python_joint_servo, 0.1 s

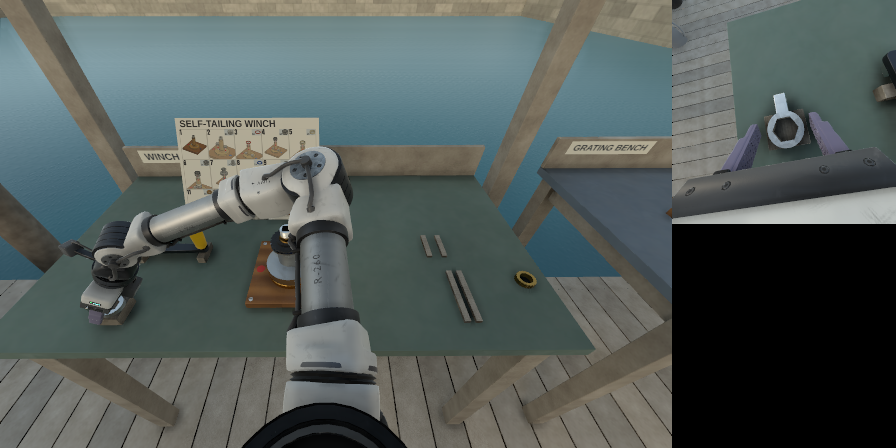R joints 8 105 -106 105 -86 37 13, 619 455 45, 5 57 -82, 100 -9 0, 68. Torso joints 592. Base. Camera 253 -8 570, 73 -7 -68, -10 -99 0
arm.servo_j([0.143, 1.838, -1.849, 1.836, -1.508, 0.640, 0.229])
arm.gripper.move(0.068)
torso.move(0.592)
base.move(0.000, 0.000, 0.000)

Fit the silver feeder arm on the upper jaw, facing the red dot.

arm.servo_j([0.142, 1.834, -1.855, 1.835, -1.515, 0.635, 0.232])
